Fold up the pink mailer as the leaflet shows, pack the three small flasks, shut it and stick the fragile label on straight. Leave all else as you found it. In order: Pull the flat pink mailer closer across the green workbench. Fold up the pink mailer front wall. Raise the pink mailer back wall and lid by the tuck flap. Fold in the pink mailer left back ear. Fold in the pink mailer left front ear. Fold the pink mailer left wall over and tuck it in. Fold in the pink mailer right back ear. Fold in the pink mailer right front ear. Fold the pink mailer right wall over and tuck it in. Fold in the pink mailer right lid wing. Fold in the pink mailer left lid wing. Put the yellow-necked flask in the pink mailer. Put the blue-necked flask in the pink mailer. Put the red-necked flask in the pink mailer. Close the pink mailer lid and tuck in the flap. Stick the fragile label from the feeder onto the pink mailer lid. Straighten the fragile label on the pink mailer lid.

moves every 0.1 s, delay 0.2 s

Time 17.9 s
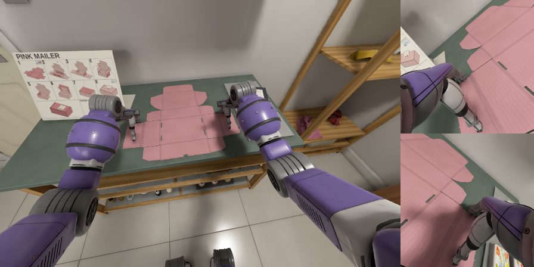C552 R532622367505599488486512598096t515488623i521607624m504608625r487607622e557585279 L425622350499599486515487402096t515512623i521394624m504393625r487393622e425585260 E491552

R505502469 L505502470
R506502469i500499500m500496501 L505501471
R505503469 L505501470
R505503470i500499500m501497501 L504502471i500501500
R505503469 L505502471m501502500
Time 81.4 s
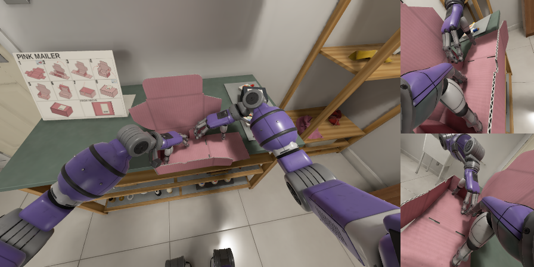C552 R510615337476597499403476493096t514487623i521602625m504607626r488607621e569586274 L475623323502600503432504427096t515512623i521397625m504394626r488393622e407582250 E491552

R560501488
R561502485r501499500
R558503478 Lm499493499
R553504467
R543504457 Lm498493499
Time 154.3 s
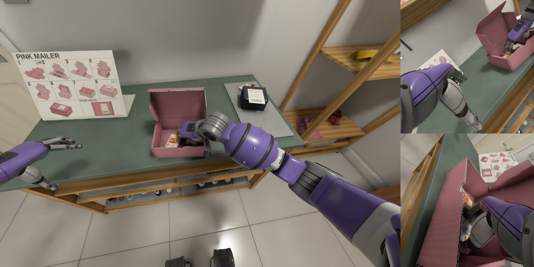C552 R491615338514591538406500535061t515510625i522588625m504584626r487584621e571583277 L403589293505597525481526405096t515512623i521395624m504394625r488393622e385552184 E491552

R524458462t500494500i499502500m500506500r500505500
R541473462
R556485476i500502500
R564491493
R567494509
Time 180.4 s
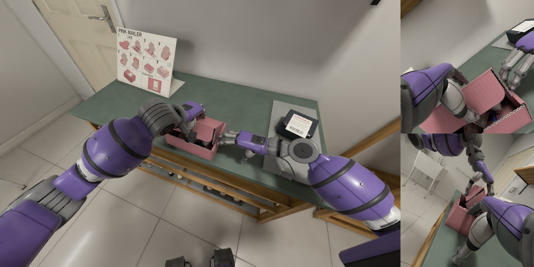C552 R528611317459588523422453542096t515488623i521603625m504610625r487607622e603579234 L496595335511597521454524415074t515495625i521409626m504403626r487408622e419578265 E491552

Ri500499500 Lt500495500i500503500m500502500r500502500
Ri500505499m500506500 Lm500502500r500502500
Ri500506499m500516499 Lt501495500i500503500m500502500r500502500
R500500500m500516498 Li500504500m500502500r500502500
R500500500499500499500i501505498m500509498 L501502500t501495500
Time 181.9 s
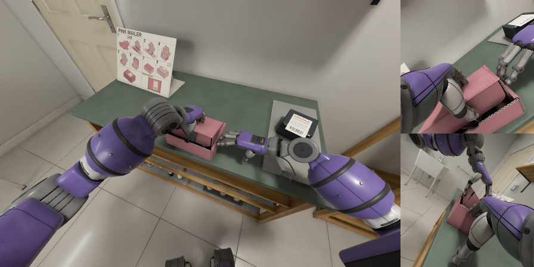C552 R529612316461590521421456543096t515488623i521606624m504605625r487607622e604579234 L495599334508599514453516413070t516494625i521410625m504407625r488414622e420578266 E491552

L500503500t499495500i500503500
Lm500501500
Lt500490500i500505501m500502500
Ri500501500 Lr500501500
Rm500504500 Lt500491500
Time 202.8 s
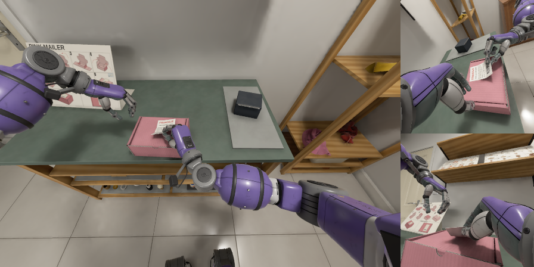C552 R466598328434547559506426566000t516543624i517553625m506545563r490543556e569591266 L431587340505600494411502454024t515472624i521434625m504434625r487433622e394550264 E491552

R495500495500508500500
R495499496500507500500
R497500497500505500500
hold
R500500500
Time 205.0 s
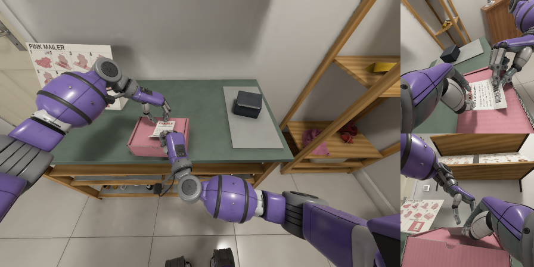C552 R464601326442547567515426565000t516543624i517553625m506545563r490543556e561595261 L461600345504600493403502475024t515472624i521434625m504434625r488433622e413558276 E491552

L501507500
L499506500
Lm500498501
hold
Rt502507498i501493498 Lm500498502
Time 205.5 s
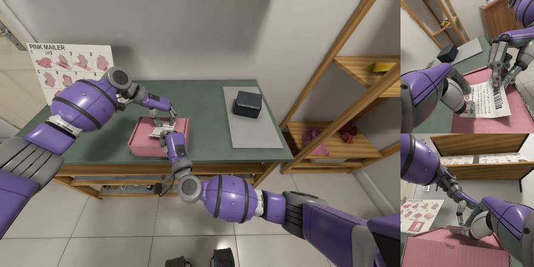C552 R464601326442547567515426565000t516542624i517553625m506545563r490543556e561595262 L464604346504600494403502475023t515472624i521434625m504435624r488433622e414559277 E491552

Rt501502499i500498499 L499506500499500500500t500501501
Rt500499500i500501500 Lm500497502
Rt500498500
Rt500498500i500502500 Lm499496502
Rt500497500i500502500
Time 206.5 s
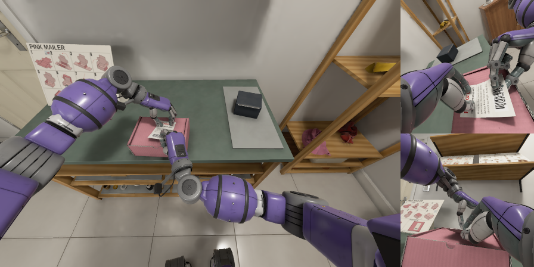C552 R464601326442547567515425565006t515532624i516561625m506545565r490541559e561595262 L464603346504600494403502476023t515472625i521434625m504435625r488433622e414559277 E491552

Rm500500505 Lm500494502
Rt500501501m500500505 Lt499502500
Rt500502501m500500502r500500501
Rm500500501
Rt500502500 Lm500494503
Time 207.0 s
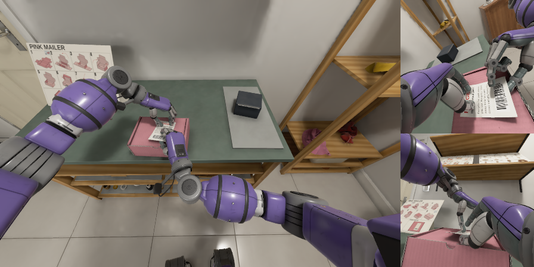C552 R464601326442547567515426565013t515526624i515564625m506543573r490540565e561595262 L464603346504600494403502475023t515472624i521434625m504434625r488433622e414559277 E491552

Rt500502500 L499506499
hold
Lm500493503
R500500501 Lt499503500
hold
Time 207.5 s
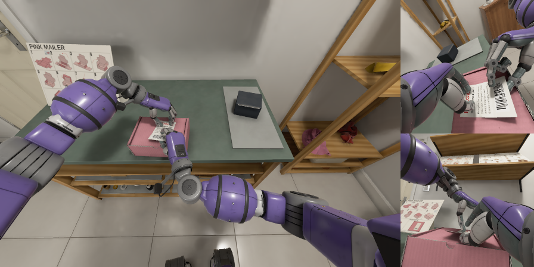C552 R464601326442547567515426565010t515529625i515564625m506543574r490540566e561595262 L464603346504600494403502475023t515472624i521434625m504435625r488433622e414559277 E491552

hold
Lt499502501m500492503
R500498497 Lm500495502
R500494489 Lt500496499i500503499m500500501
R500490483 Lt501492498i500505499m500502500
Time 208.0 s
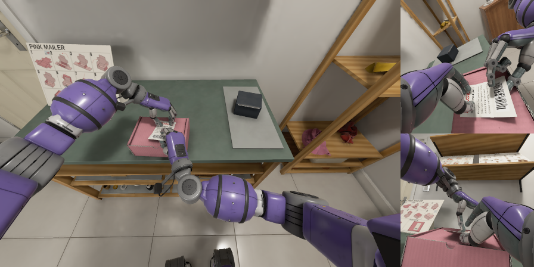C552 R464600326442547567515425565010t515529625i515564625m506543574r490540566e562595262 L464603346504600495403503475024t515473624i521434625m504434625r488433622e414559277 E491552

R502487480e506500495 Lt501493499i500503500m500501500
R511483480500499498500t500494500i500506501 Lt500497499i500501500
R525478478500497494500t500488500i500512501 Lt499506502i500496501m500497502
R541479486499494487500t500487500i500514500 L498505496t499508502
R553484500499491480500t500491500 L498505491t499508502m500497502
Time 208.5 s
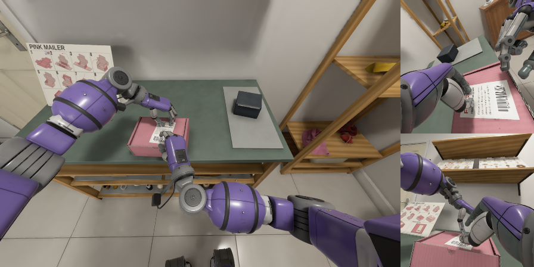C552 R469593315443549566511425565018t515523625i515570626m506543574r490540566e569595259 L464604346504600495403503476016t516467623i521437625m504436624r488433622e414559277 E491552

R560487512500489475500 L498505487t500508501m500497502e488502491
R561490515500489474500 L497506485t501508501m500497502
R558490515499490476500 L497506487
R549492512499491479500 L498506492t502506501
R533494508499494485500 Lm500498501
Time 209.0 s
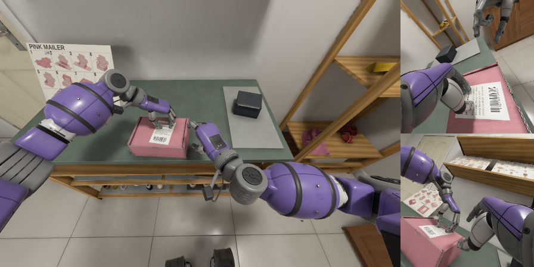C552 R498587318457571556470430565032t515515625i515579625m506543574r490540566e602569264 L463603341504600495403502475024t513473624i521434625m504434625r488433622e409560273 E491552

R517497504 Lt503505501
hold
R500501501500500500500 Lt504504502
hold
Lt504504501
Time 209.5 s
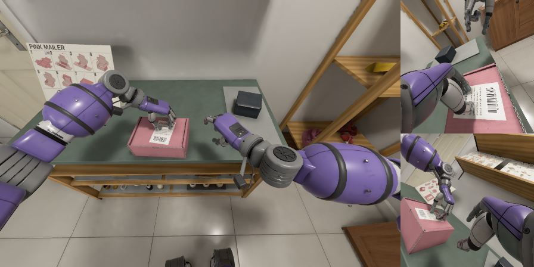C552 R507586320464577553457436563032t515515625i515579625m506543574r490540566e609557263 L463603341504600495403502475025t514474624i521434625m504433625r488433622e409560273 E491552

hold
L498505496t503503501
L493500491500500498500t503502501
L486494485500500495500
L478492477502499491500t501500500
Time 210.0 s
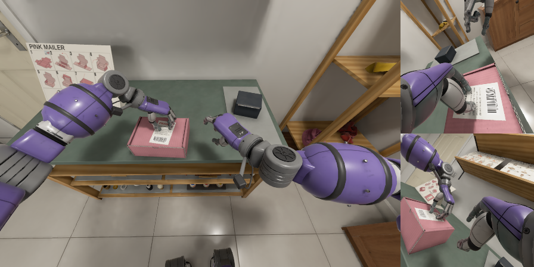C552 R507586320463577553457436563032t515515625i515579625m506543574r490540566e609557263 L463603339505600495403503476027t517476625i521434625m504432626r488433622e408560272 E491552

L474494472503499489500t498498499m500501499
L477500475502499490500t497497499m500502499
L486503485501500494500
L494507493500500497500
L498510497t500499500
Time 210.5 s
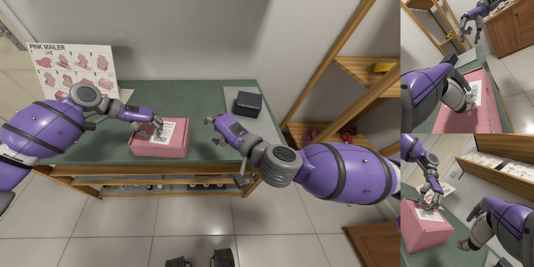C552 R507586320463576553457436563032t515515625i515579625m506543574r490540566e610557263 L453602329519598498405518475025t515474625i521434625m504433625r488433622e396563258 E491552

L501507499
L504504500
L506504500
L507505500
L507505499t500497499
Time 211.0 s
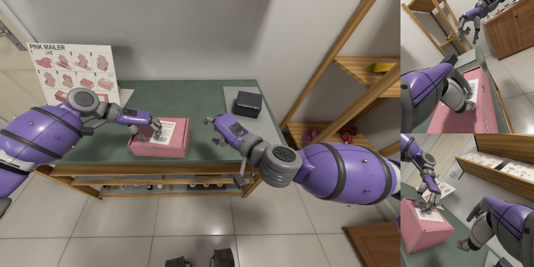C552 R507586320464576553457436563032t515515625i515579625m506543574r490540566e609557263 L453603328520598498405519475026t515475625i521434625m504434625r488433622e396564257 E491552

L507505499
Lt501496499
hold
Lt501496500
L503504500
Lt501495500
L505505499t501495499
L506505499t501495499
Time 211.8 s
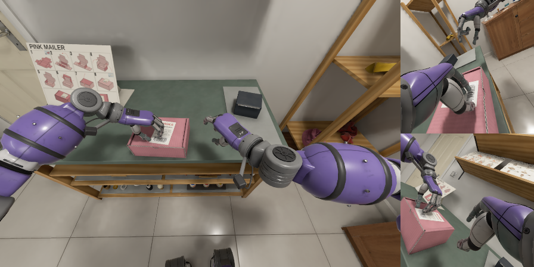C552 R507586320464576553457436563032t515515625i515579625m506543574r490540566e609557263 L455603328519598498405518475026t515475625i521434625m504434625r488433622e397564258 E491552

L507504499
L506503499
hold
Lt501499500
R500500500 L503503500t501499500
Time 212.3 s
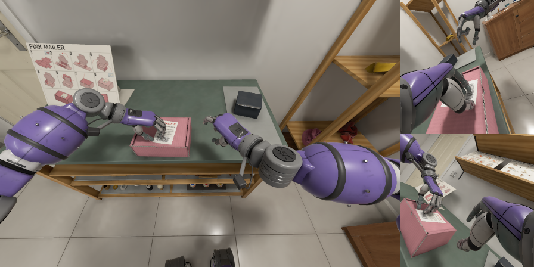C552 R507586320464576553457436563032t515515625i515579625m506543574r490540566e609557263 L457603328520598498405519474022t515471624i521434625m504434625r487433622e397565258 E491552

Lt501500500
hold
Lt501499500
R499503501500499500500
R495518502501496500500
R491536504501493501500
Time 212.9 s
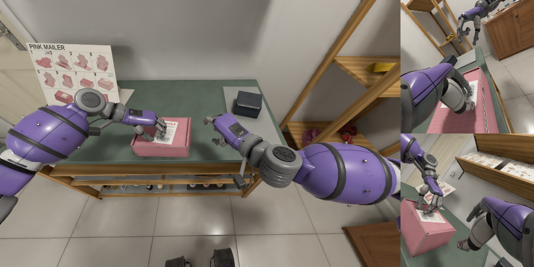C552 R507586320463576553457436563032t515515625i515579625m506543574r490540566e609557263 L457603328520598498405519475024t515473624i521434625m504434625r488433622e398565258 E491552

R486552506502490502500
R483557506502489502500 Lt502499501
R483551504501492501500 L501504499
R485538502
R488520502 L501507499
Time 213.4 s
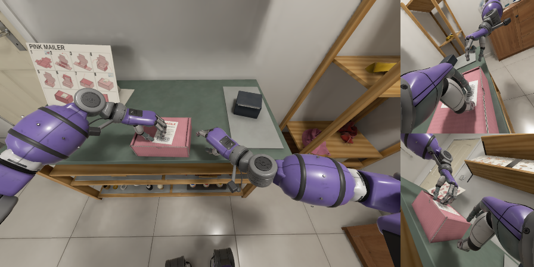C552 R500609322454574549449433554032t515515625i515579625m506543574r490540566e602570261 L457603328520598498405519475024t515473625i521434625m504434625r488433622e397565258 E491552

R491507501 L502509499
R495501501 L504509499t501500500
L506509499
L507509499
L508509498
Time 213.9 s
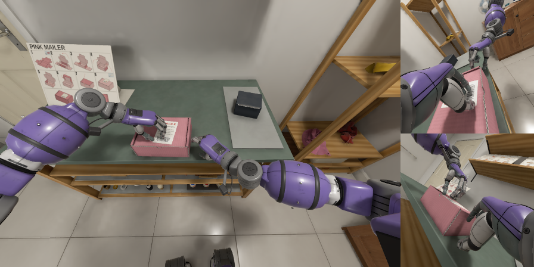C552 R496614323454574549449433554032t515515625i515579625m506543574r490540566e598575261 L458603328519598499405518475025t515474625i521434625m504434625r488433622e398565258 E491552

L508509498t502497499
L508510498t502495499
L507510499t503493499
Lt503491499
Lt504490499
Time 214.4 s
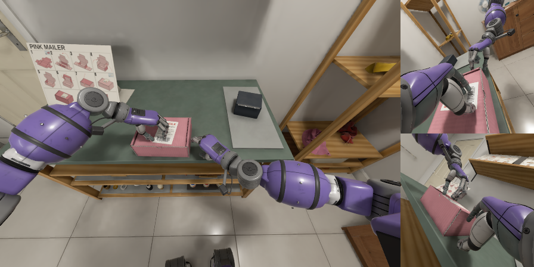C552 R496614323454574549449433554032t515515625i515579625m506543574r490540566e598575261 L460603328519598499405518475030t514478625i521434625m504434625r488433622e398565259 E491552

Lt503492499
R499501500
Lt503492499
hold
L505509498t503492499
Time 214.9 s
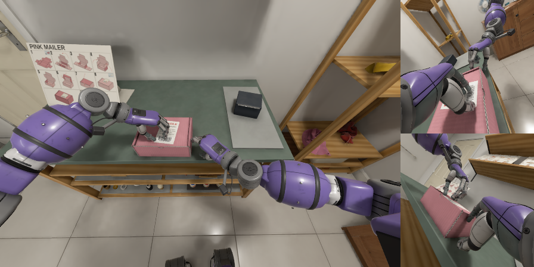C552 R496614323454574549450433554032t515515625i515579625m506543574r490540566e598575261 L460603328519598498405518475026t515474624i521434625m504434625r488433622e398565259 E491552

L507509498t503491499
L508509498
L509509499
L509509499t504489499
L509509499t504488498
Ri501502501 L508510498t504486498
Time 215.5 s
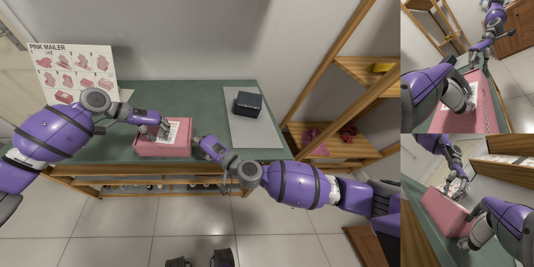C552 R496614323454574549450433554031t515515625i514578625m506543574r490540566e598575261 L461603328518598498405517474028t514477625i521434625m504434625r488433622e399565259 E491552

L507510498t504485497
Lt505483497
hold
Ri502503500 Lt505481496
R499501501 Lt506481496
Ri502504500 L506509499t506480496
L503505500t506479495
L502500503499500500500t506479495
L511497515497499507500t506479495e511490521
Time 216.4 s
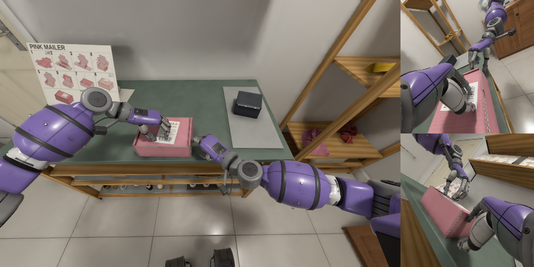C552 R496614323454574549450433554031t515514625i515578625m506543574r490540566e599575261 L461603328518598498405517474028t514477625i521434625m504434625r488433622e399565260 E491552

R500498500t500498500i502507501 L522494527496497513500t504481495
R511488498t500495500i502512501 L521497528497497510500
R522474497499501499500i503515501 L514503521498499504500t505479494
R530458500499504499500i503516500 L506508508t506481494
R533448503499506498500i501510499 L502509497
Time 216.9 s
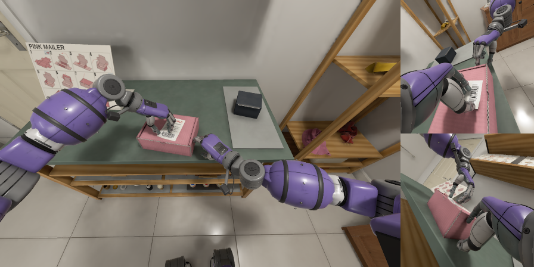C552 R500611322454574549450433555034t515511625i515578626m506543574r490540566e603570260 L465602337504600494404502471022t515470624i521434625m504434625r488433622e407560271 E491552

R531452505499506498500i499497500 L498506488t497510503
R524462504498505499500i498494500 L497504482t496516505
R515477503499504499500i499494500 L497504478t496515504
R505491501i499497500 L498503478
L498499481m500498502
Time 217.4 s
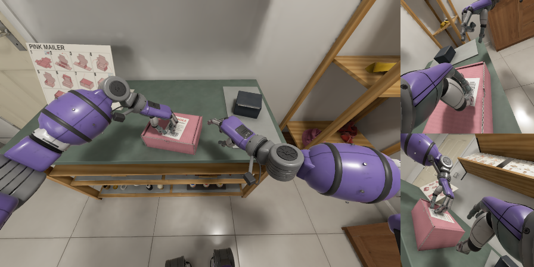C552 R514589324461576551454436561040t515509625i516586626m506543574r490540566e614551259 L465604334504600494404502472018t516467624i521434625m504435624r488433622e404562267 E491552

L496492484499499501500t500504501i500498500m501496502r500498500
L487479489501497500500t500511500i500492500m501489501r500493500
L474468492502495498500t500515500i500487500m500487499r500489500
L457469493503491496500t500516500i500485500m500486499r500488500
L444475492505488495500r500489500e466482461
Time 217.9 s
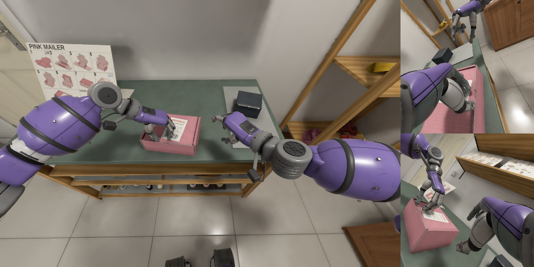C552 R515588324462577552454436561039t515509625i515584626m506543574r490540566e614551259 L462598326504600496405503469035t515478625i521428626m505427626r487428622e396560260 E491552

L439479492505487495500t500505500e466479456
L440480492505487495500e472480457
L447483493505489496500
L457486494504491497500
L474492497502494498500
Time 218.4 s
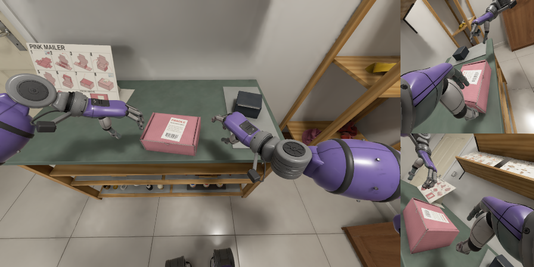C552 R515589324462577552454436561039t515509625i515584626m506543574r490540566e614551259 L434586323513599506414514450060t515491625i521416626m504416625r487415622e381551240 E491552

L491498499
hold
hold
L518504511498506502500t500496500i500502500m500503500r500503500
L537509522497511503500t500491500i500508500m500508500r500508500
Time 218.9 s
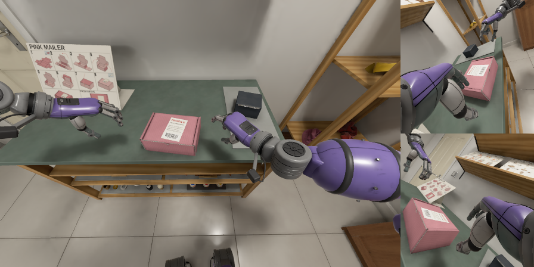C552 R515589324462577552454436561039t515509625i515584626m506543574r490540566e614551259 L424583322515598510418518445060t515491625i521416626m504416625r487415622e378548235 E491552

L553513532496515504500t500487500i500512500m500512500r500512500
L558513535495516505500t500489500i500512500m499512500r500512500
L561513536495518506500t500490500m499510500r500506500e549505567
L560514536495517505500t501493498i500505499m500502499r500506500e554498562
L559519533496515504500t501500500i500503500m500502500r500503500e557497553
